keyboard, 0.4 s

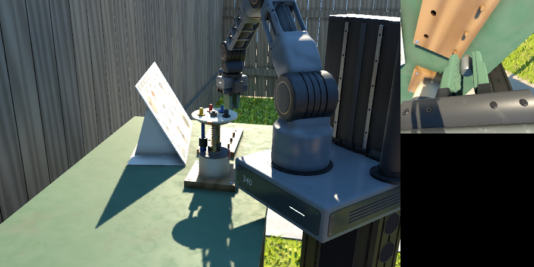R 109 405 1420, 0 100 1, 88 -1 48, 17. Base. Camera 561, 0 34 94, 100 0 0

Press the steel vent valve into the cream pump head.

> a22 r60 s87 q19 x17
